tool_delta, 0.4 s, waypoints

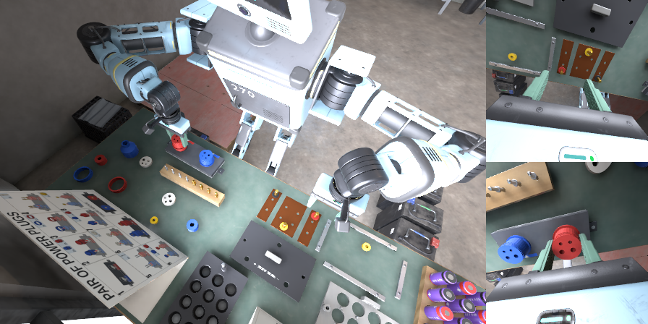R -216 685 522, 0 100 0, -86 0 51, 47. L 236 580 219, -1 100 1, -86 -1 51, 68. Base. Camera 754, 3 85 53, 100 -3 0

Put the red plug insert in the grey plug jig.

R495500503500500500490 L500500500500500500500 B500500500
